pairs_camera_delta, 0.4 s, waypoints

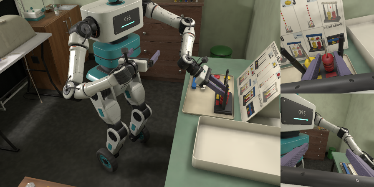R 21 -203 1201, 36 -50 79, 93 14 -33, 128. L 435 -7 1243, 81 59 3, -38 56 -74, 43. Base. Camera 1645, -6 -81 -58

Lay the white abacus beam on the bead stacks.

L: position x=-8 y=-3 z=+2 rotation rx=+0.0 ry=+0.0 rz=+0.1 grip=+9 | base forward=+0 left=+0 turn_left=+0.0
